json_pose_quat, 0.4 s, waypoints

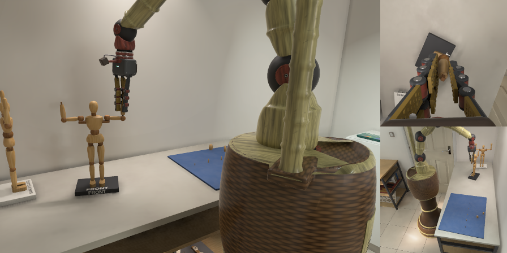R 648 7 1150, 5 3 -100, -97 23 -4, 16. Base. Camera -144 776 1341, 52 -82 -24, -84 -54 3
{"arm": {"position": [0.648, 0.007, 1.150], "rotation": [0.029, -0.619, 0.785, -0.001], "gripper": 0.016}, "base": [0.000, 0.000, 0.000]}

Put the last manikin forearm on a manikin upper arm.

{"arm": {"position": [0.649, 0.008, 1.145], "gripper": 0.000}}
